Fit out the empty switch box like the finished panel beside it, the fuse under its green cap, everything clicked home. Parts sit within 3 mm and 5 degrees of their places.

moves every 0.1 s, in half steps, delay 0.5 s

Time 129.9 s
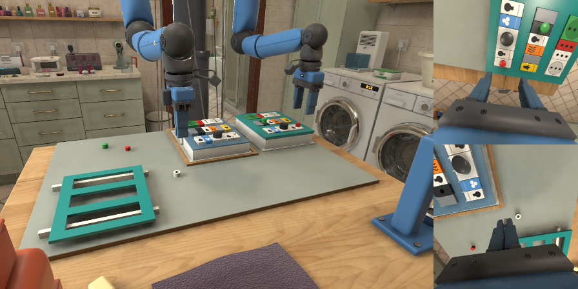C524 R479568418500600500535499406007e440512486 L574567472500600499465501594058e526517536

R514518562
R507522530
R503516510
hold
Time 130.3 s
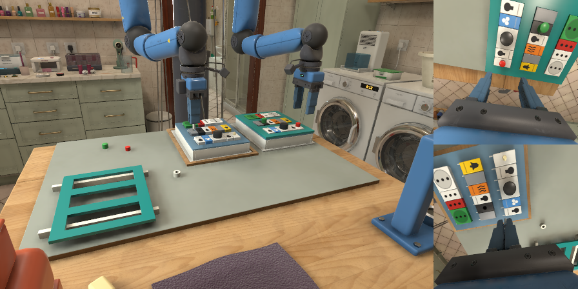C524 R485568443500600500535500406007e434516502 L574567472500600499465501594058e526517536

hold
hold
R502500499
R502504499
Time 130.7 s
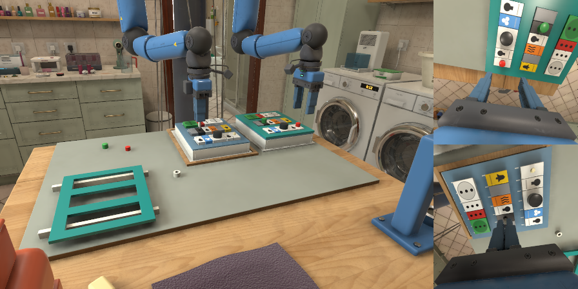C524 R488571454500600500535500406007e429517508 L574567472500600499465501594058e526517536

R500514500
R500520500
R500524500
R498528501
R498528501
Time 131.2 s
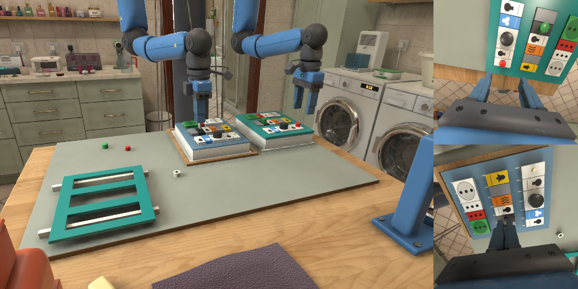C524 R488572454500600500535500406007e429517508 L574567472500600499465501594058e526517536

R498530501
R498528501
R498524501
hold
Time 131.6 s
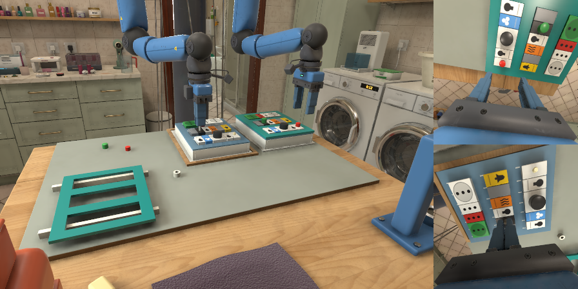C524 R488575454500600500535500406007e430517508 L574567472500600499465501594058e526517536

hold
hold
R498512501
R498502501501500502517
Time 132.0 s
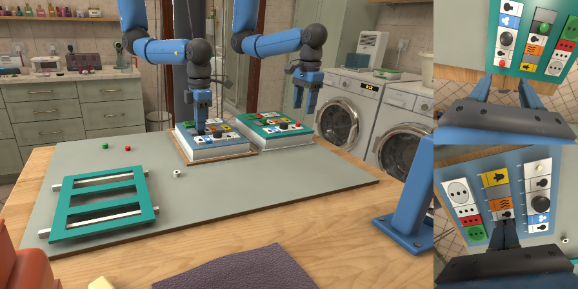C524 R488578454501600500535500406007e430517508 L574567472500600499465501594058e526517536

R498500501
hold
hold
hold
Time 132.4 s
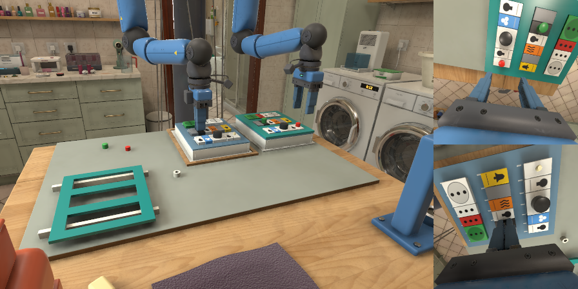C524 R488578454501600500535499406007e430517508 L574567472500600499465501594058e526517536

hold
R499496498
R499482498
R490470500500500500510
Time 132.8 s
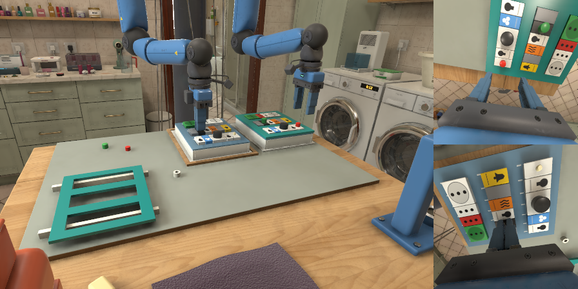C524 R488578454500600500535500406012e430517508 L574567472500600499465501594058e526517536

R454470495
R412476488
R388486486
R379496485
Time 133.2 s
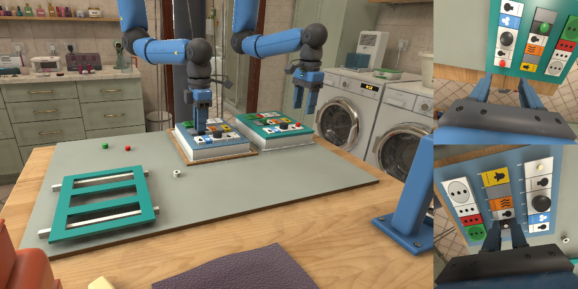C524 R488578454500600500535500406024e430517508 L574567472500600499465501594058e526517536

R378500483
R378500483
R379500485
R378502486
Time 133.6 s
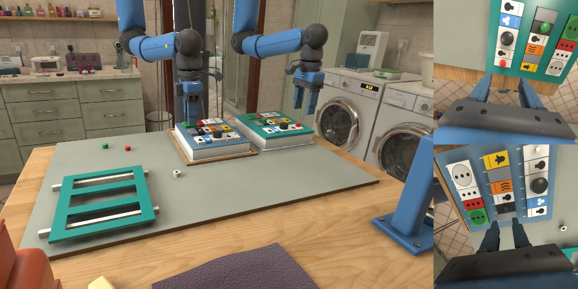C524 R478572453500600500535500406034e425517513 L574567472500600499465501594058e526517536

R375504483
R380512482
R399536485
R426558490
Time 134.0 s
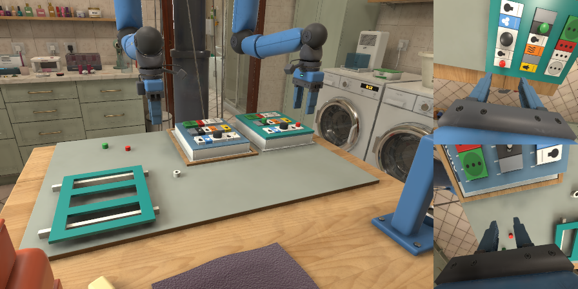C524 R451571449501600500535500406034e421517523 L574567472500600499465501594058e526517536

R458556494
R486542498
R499522498
hold
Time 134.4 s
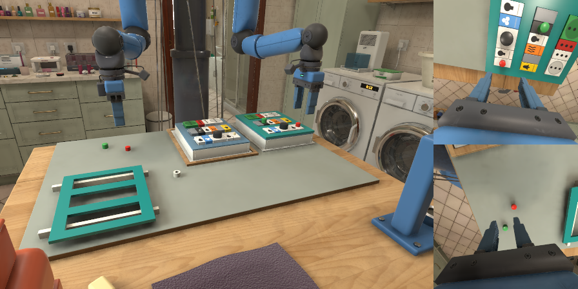C524 R424572446501600500535500406034e425516526 L574567472500600499465501594058e526517536

R500500500
hold
R500502500
R500514500
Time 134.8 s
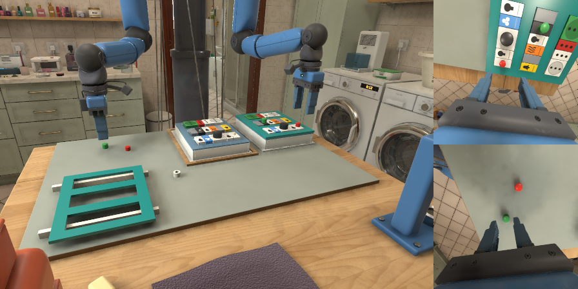C524 R414583445501600500535500406034e427517523 L574567472500600499465501594058e526517536

R503526500
R503530500
R500528500500500500474
R500516500
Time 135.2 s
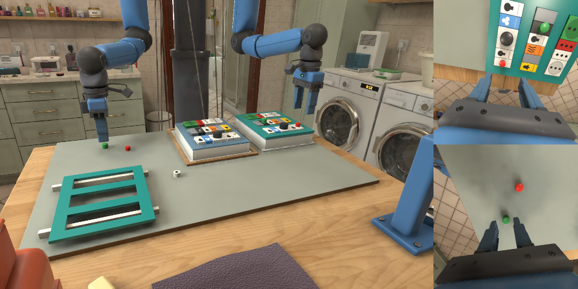C524 R414584445500600500535500406034e427517523 L574567472500600499465501594058e526517536

R500504500
hold
hold
hold
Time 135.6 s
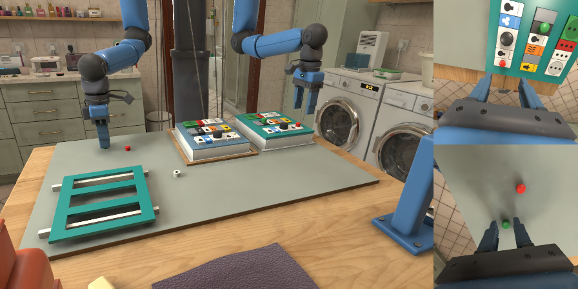C524 R415590445500600500535500406034e427517523 L574567472500600499465501594058e526517536

R500496500
R500484500
R503464500
R515436504
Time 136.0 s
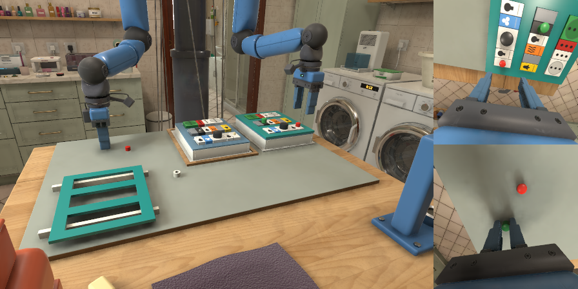C524 R415591445500600500535500406017e427517522 L574567472500600499465501594058e526517536

R535418507
R572434509
R604462513
R619484516
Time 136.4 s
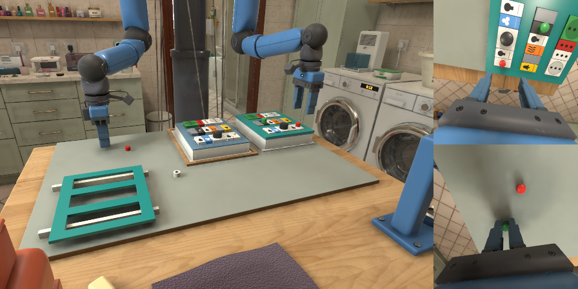C524 R415589445500600500535500406017e427517523 L574567472500600499465501594058e526517536

R622496517
R624502515
R625502517
R625500517
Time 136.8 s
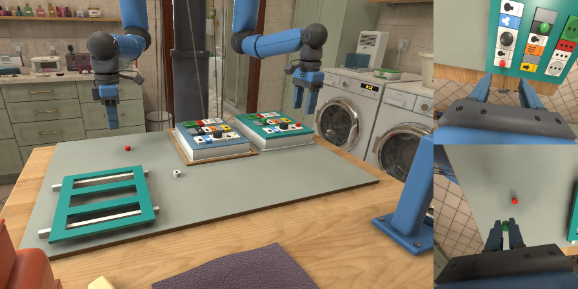C524 R426574446499600500535500406017e425516526 L574567472500600499465501594058e526517536

R623502518
R619504516
R608504515
R577508510
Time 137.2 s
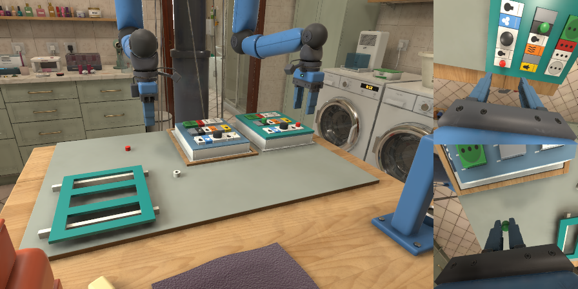C524 R453573450499600500535500406017e421517524 L574567472500600499465501594058e526517536

R548510507
R522508503
hold
hold
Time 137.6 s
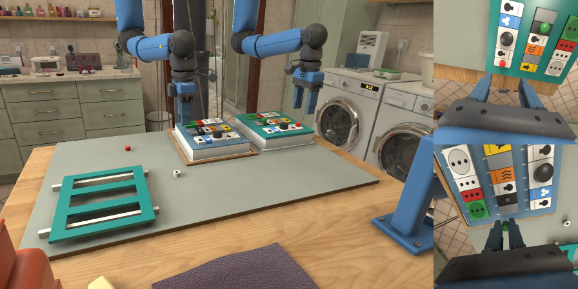C524 R479573453499600500535500406017e424517513 L574567472500600499465501594058e526517536

hold
R501502502
R501504502
R500510500
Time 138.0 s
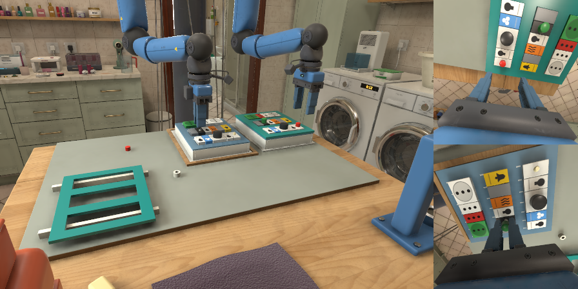C524 R488575454500600500535500406017e429517508 L574567472500600499465501594058e526517536

R500516500
R498518501
R498518501
R498518501
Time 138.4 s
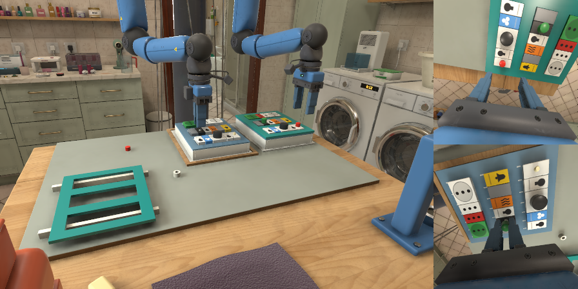C524 R488575455500600500535500406017e429517509 L574567472500600499465501594058e526517536

R498524501
hold
hold
hold
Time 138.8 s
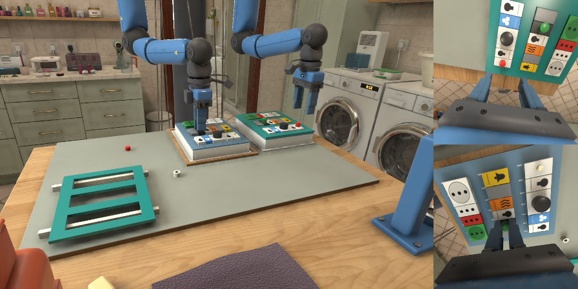C524 R488578454500600500535500406017e429517508 L574567472500600499465501594058e526517536

R498512501
R498502501500500500517
R498500501
hold
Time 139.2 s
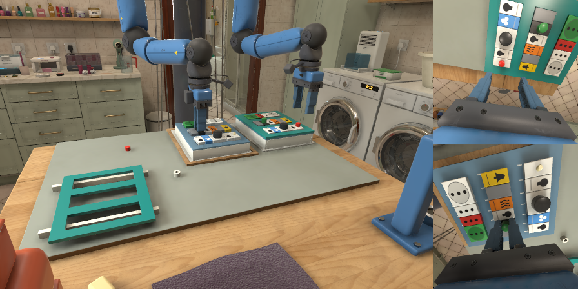C524 R488578454500600499535499406017e430517508 L574567472500600499465501594058e526517536

hold
R500494503
R500482500
R496472491500500500506
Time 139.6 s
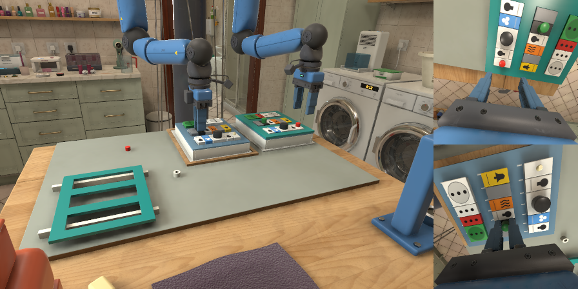C524 R488578454500600500535500406019e429517509 L574567472500600499465501594058e526517536

R474470462
R453474433
R438484414
R433494403
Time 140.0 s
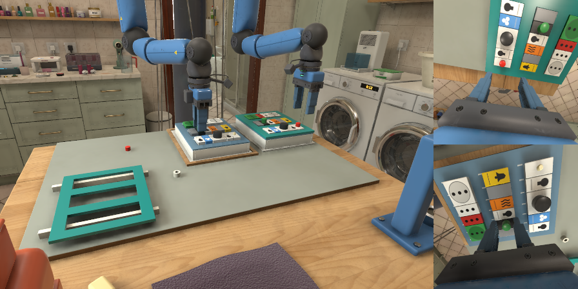C524 R488577455500600500535500406034e429517509 L574567472500600499465501594058e526517536

R432500401
R432500401
R432500401
R432500401
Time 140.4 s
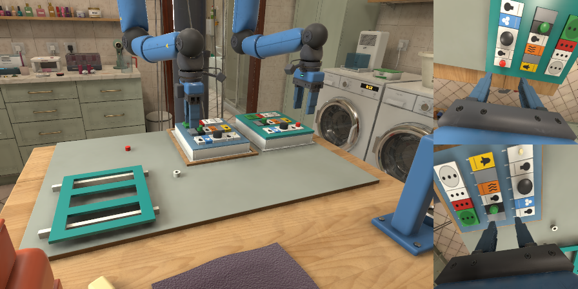C524 R481571444500600500535500406040e430517507 L574567472500600499465501594058e526517536

R432500401
R430500402
R432500401
R433506403
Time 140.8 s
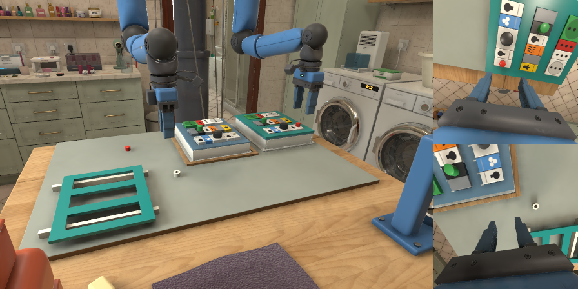C524 R465571422501600500535500406040e433516497 L574567472500600499465501594058e526517536

R440522413
R449538428
R472542459
R492534486
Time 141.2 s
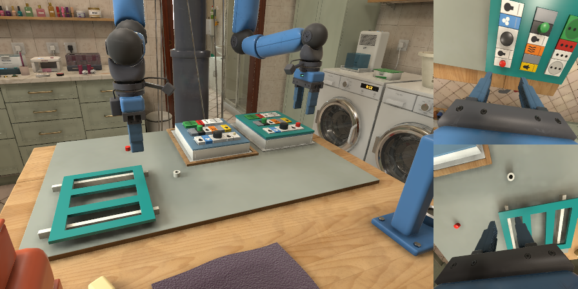C524 R450571401500600500535500406040e433511481 L574567472500600499465501594058e526517536

R500520500
hold
hold
hold
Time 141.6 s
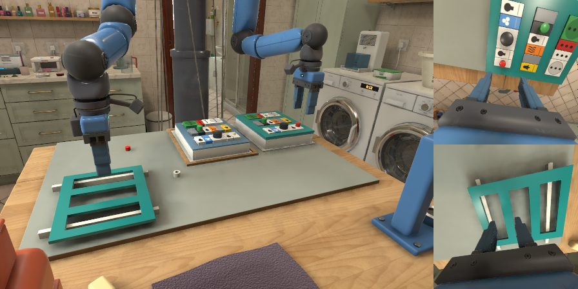C524 R437577383500600500535500406040e430502462 L574567472500600499465501594058e526517536

R502512499
R503526498
R502530499
R501526502500500500471
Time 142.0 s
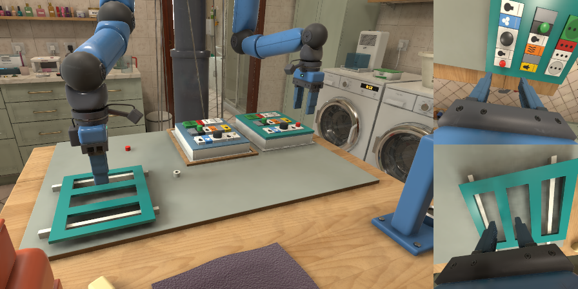C524 R437581383500600500535500406040e430500459 L574567472500600499465501594058e526517536

R500514500
hold
hold
hold
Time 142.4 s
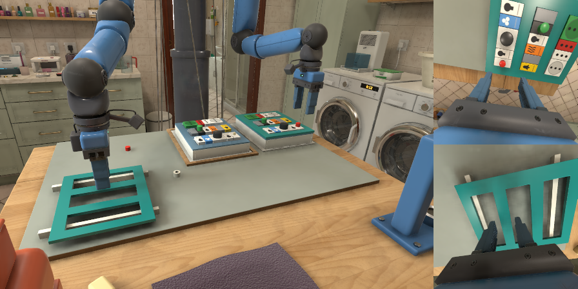C524 R438585383500600500535500406040e430499458 L574567472500600499465501594058e526517536

hold
R501496502
R501484502
R502466503
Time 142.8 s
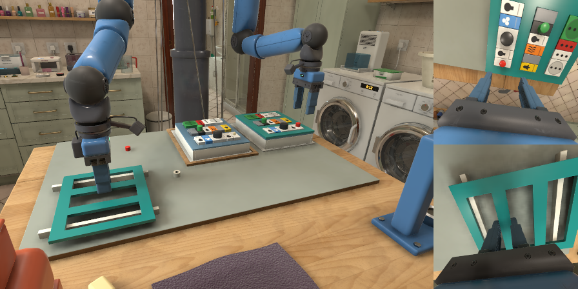C524 R438588383500600500535500406024e430497456 L574567472500600499465501594058e526517536

R510444517
R525430537
R543446565
R558472589
R565490601
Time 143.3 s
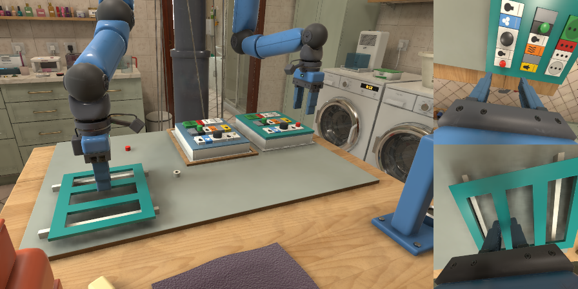C524 R438585383500600500535500406024e430498457 L574567472500600499465501594058e526517536

R567498600
R567502600
R567502600
R565502601
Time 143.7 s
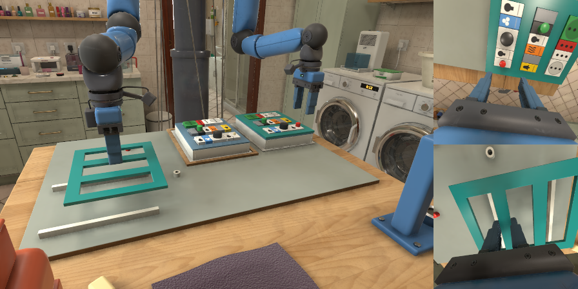C524 R445573393500600499535499406024e431506470 L574567472500600499465501594058e526517536

R564502600
R567500600
R567500600
R567500600
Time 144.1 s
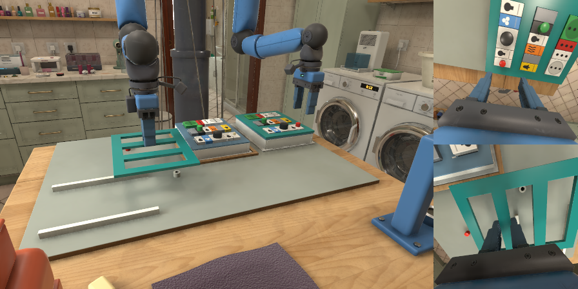C524 R459573415500600499535500406024e433514489 L574567472500600499465501594058e526517536

R566502598
R562502594
R556500585
R542500563
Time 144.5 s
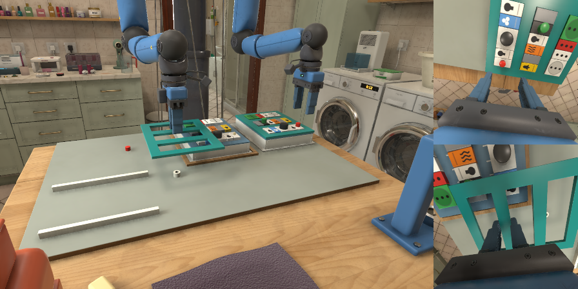C524 R474573437500600499535500406024e431517503 L574567472500600499465501594058e526517536

R527502540
R514502519
hold
hold
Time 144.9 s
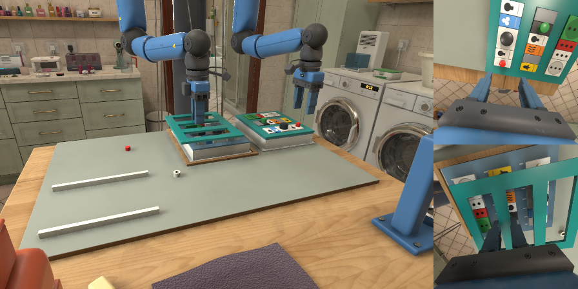C524 R488573458499600499535500406024e428517510 L574567472500600499465501594058e526517536

hold
R500500500
R500504500
R500512500
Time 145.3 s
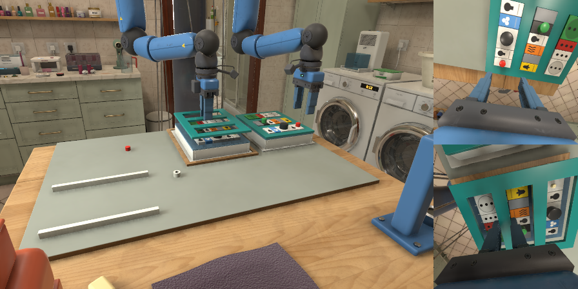C524 R493573466500600500535500406024e427517511 L574567472500600499465501594058e526517536

R500520500
R500520500
R500516500
R500510500
R500508500
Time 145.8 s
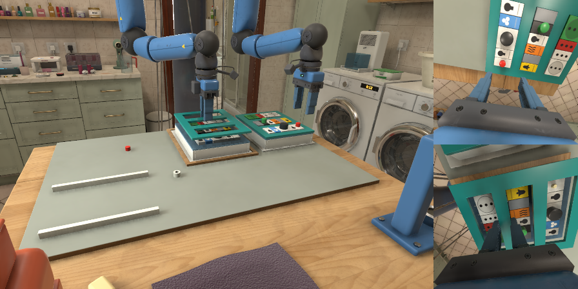C524 R493574466500600500535500406024e427517511 L574567472500600499465501594058e526517536

hold
hold
hold
R500500500500500500510
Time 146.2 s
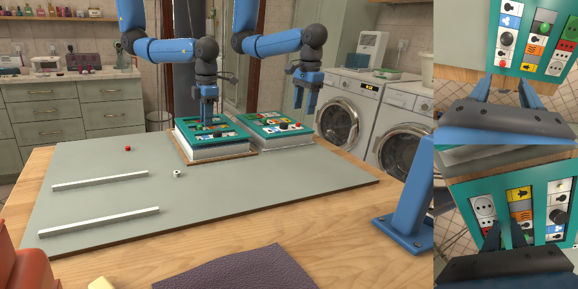C524 R493578466500600500535500406024e427517511 L574567472500600499465501594058e526517536

R500500500500500500507
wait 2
R500496497500500500528
R503492490
R507492480
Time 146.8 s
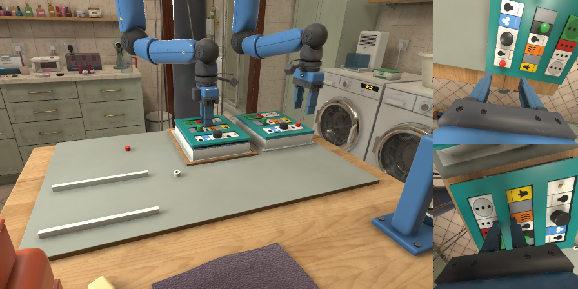C524 R493579466500600500535500406024e427517511 L574567472500600499465501594058e526517536

R511496472
R512500469
R510502473
R507504482
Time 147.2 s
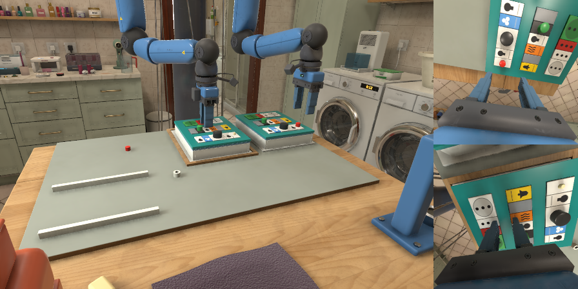C524 R493579465500600500535500406031e427517511 L574567472500600499465501594058e526517536

R502508493
R499516498
R498520501
R498526501
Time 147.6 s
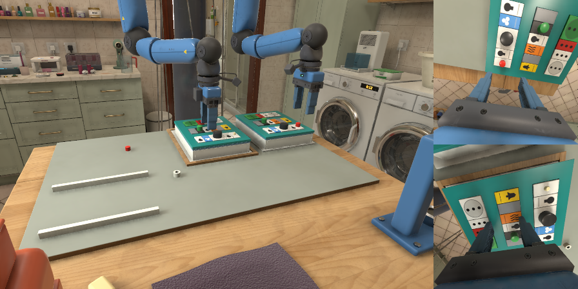C524 R495578460500600500535500406060e431517508 L574567472500600499465501594058e526517536

R498534501
R498536501
hold
hold
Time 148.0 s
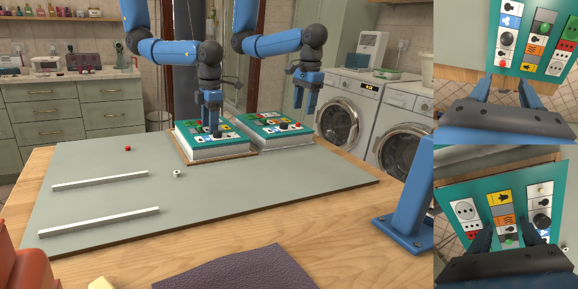C524 R496579457500600500535500406059e433517506 L574567472500600499465501594058e526517536

R498518501
R500500500
R500486500
R494472499499500498472
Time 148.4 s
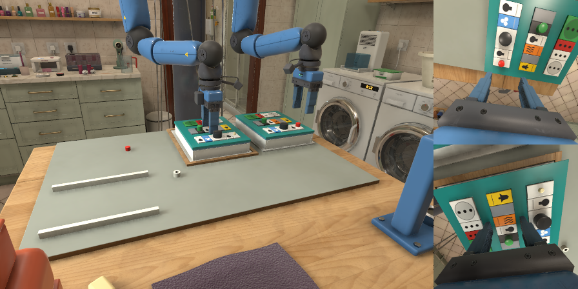C524 R496580457500600500535500406059e434517506 L574567472500600499465501594058e526517536

R464462495
R432462486
R409476478
R395490473
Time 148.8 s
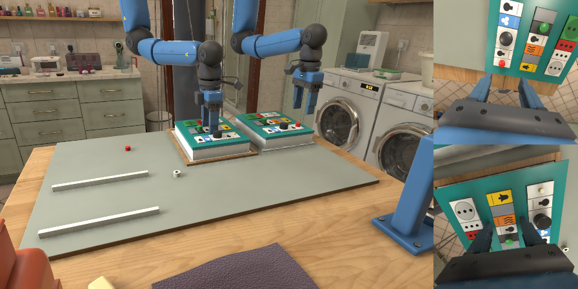C524 R496580457500600500535500406059e433517506 L574567472500600499465501594058e526517536

R390498469
R389502471
R390502472
R391502474
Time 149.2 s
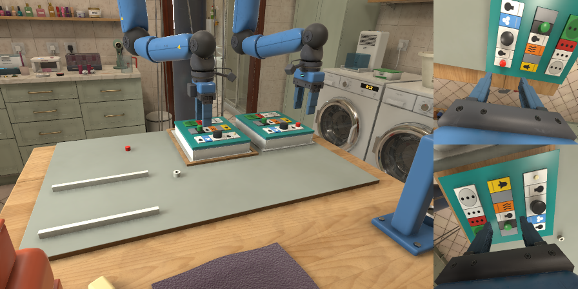C524 R488572455501600500535499406054e429517509 L574567472500600499465501594058e526517536

R390506472500500503500
R395516473
R418538476
R442558483
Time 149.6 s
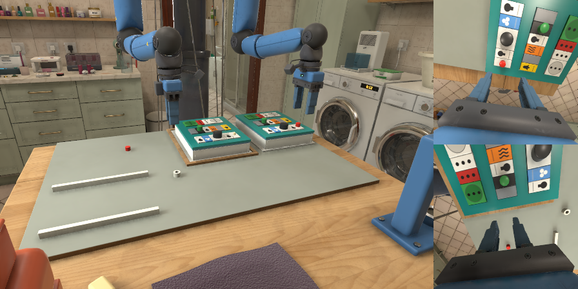C524 R464571449501600500535500406031e422517517 L574567472500600499465501594058e526517536

R471554491
R490538497
R500518500
hold
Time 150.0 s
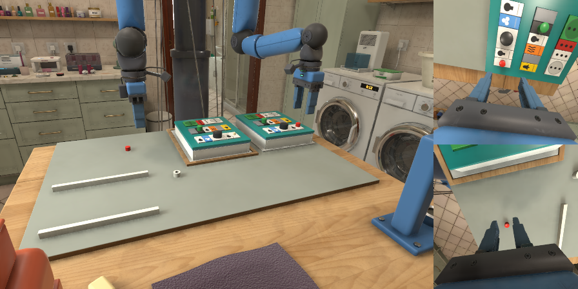C524 R441573444501600500535500406031e423517521 L574567472500600499465501594058e526517536

R500500500
hold
R500504500
R500514500
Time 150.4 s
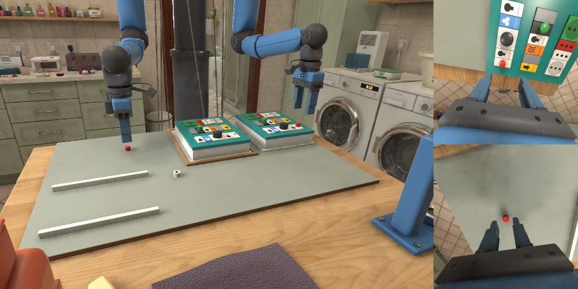C524 R433584442500600500535500406031e424517520 L574567472500600499465501594058e526517536

R501524502
R501530502
R500528500500500500475
R500516500
